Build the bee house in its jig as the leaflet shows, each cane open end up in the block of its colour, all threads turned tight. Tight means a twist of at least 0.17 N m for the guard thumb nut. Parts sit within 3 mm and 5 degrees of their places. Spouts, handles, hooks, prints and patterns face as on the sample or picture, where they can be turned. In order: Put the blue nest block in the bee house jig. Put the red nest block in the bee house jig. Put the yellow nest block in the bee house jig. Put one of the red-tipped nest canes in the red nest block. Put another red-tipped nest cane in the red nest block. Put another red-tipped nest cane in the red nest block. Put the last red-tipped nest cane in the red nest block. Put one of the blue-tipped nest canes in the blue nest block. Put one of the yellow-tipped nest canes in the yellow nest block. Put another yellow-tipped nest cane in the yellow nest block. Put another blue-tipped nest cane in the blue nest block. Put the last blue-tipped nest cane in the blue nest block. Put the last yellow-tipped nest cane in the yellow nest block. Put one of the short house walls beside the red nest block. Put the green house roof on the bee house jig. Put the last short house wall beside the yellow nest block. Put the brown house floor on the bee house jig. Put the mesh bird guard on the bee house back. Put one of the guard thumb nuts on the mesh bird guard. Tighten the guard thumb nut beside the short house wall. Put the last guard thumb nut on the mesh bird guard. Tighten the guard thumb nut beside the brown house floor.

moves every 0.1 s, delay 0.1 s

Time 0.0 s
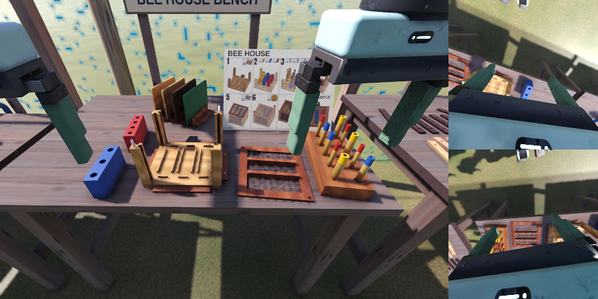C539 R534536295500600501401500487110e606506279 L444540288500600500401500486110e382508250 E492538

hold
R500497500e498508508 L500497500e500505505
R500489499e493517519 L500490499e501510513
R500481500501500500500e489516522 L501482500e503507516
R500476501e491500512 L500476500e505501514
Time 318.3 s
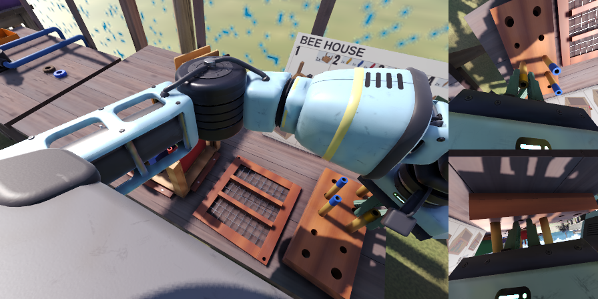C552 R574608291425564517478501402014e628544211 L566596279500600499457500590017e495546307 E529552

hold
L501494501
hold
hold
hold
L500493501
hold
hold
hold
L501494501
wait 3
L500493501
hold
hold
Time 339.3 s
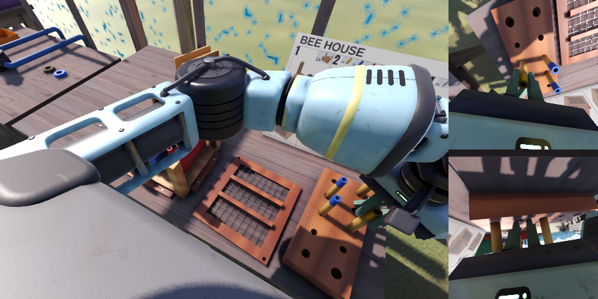C552 R574608291425564517478501402014e628544211 L566595279500600499457500590017e495545307 E529552

hold
L501494501
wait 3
L500493501
hold
hold
L501494501
hold
hold
L500493501
hold
hold
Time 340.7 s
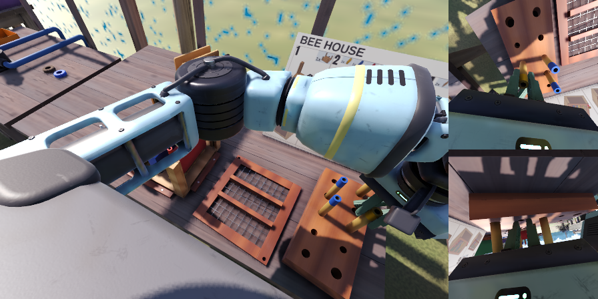C552 R574608291425564517478501402014e628544211 L566594279500600499457500590017e495545307 E529552

hold
L501494501
hold
hold
L500493501
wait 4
L501494501
hold
hold
L500493501
hold
hold
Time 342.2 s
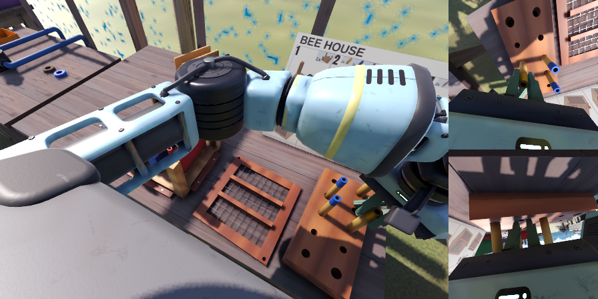C552 R574608291425564517478501402014e628544211 L566594279500600499457500590017e495545307 E529552

hold
L501494501
hold
hold
hold
L500493501
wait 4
L501494501
hold
hold
L500493501
hold
hold
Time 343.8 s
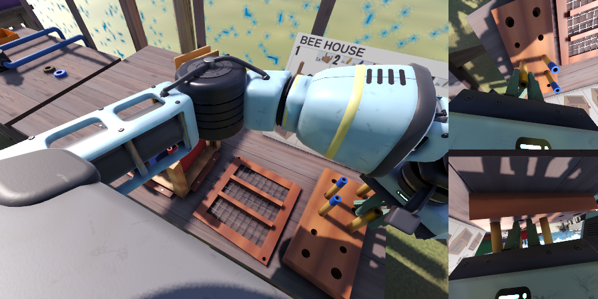C552 R574608291425564517478501402014e628544211 L566594279500600499457500590017e495545307 E529552

hold
L501494501
hold
hold
L500493501
hold
hold
hold
L501494501
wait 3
L500493501
hold
hold
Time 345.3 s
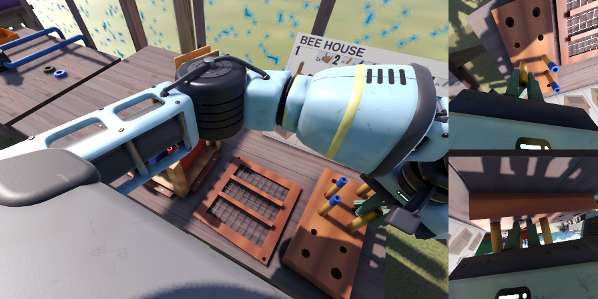C552 R574608291425564517478501402014e628544211 L566594279500600499457500590017e495545307 E529552

hold
L501494501
hold
hold
L500493501
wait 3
L501494501
hold
hold
L500493501
hold
hold
